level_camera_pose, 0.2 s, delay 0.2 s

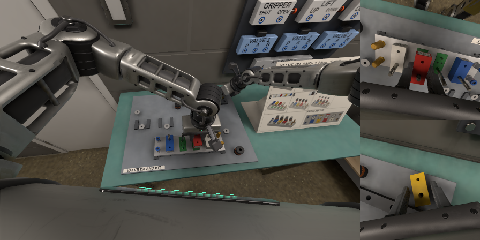R 217 475 483, -30 85 43, 82 0 57, 46. L 63 418 190, 0 100 0, -100 0 -8, 29. Base. Head 4 57. Camera 1330, 0 84 54, 100 0 0
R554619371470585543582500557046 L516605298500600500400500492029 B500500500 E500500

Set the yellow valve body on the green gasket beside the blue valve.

R554619371470585542582500557000 L516611298500600500400500492000
